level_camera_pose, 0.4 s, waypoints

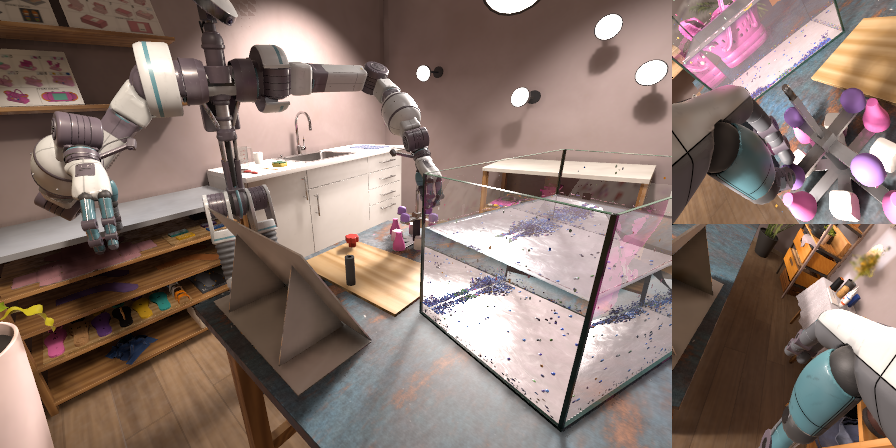R -529 220 645, 0 100 0, 47 0 -88, 119, tips 21 -14 152, 30 130 154, 6 130 155. L 317 336 1085, 1 100 -1, -32 1 95, 3, tips 21 -47 152, 30 -71 154, 5 -70 152. Camera 470, -2 34 94, 100 7 0
R368555411500600500547500412119t500500500i500500500m500500500 L579584521501600499468501595003t500500500i500500500m500500500

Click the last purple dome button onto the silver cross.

R369554411500600500547500412119 L579582522499600500469500595002t501500500i500501500m500499502
